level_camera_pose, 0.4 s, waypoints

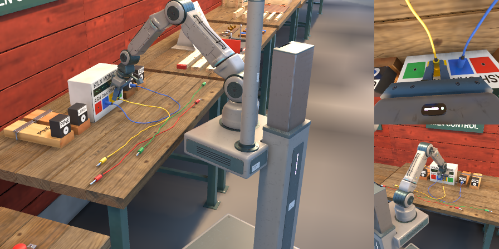R -337 789 1939, -37 92 14, -36 0 -93, 14. Base. Camera 856, 0 43 90, 100 0 0
R416697735463592514464500407014 B500500500

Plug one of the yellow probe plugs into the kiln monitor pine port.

R416697735462591515463500407032
